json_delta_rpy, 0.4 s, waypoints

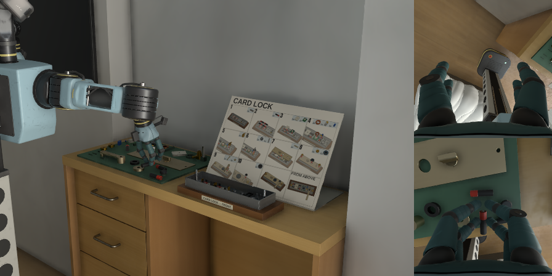R 355 -327 57, 23 -8 -97, -31 -95 0, 4, tips 19 -10 131, 19 10 131, -19 13 132, -19 -12 132. L 299 301 257, 0 0 -100, 39 -92 0, 112, tips 19 66 131, 19 -66 131, -19 -66 131, -19 66 131. Base. Camera -967 -1399 613, 81 52 -27, 54 -84 0

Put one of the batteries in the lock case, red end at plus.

{"right": {"position": {"x": -3.8, "y": -54.8, "z": 73.9}, "rotation": {"roll": -3.8, "pitch": 1.3, "yaw": -15.5}, "thumb": {"thumb_x": 0.0, "thumb_y": 0.0, "thumb_z": -0.1}, "index": {"index_x": 0.0, "index_y": -0.1, "index_z": 0.0}, "middle": {"middle_x": 0.0, "middle_y": -10.0, "middle_z": -4.0}, "ring": {"ring_x": 0.0, "ring_y": 8.0, "ring_z": -4.0}}, "left": {"position": {"x": 0.0, "y": 0.2, "z": -0.1}}, "base": {"forward": 0.0, "left": 0.1, "turn_left": 0.0}}
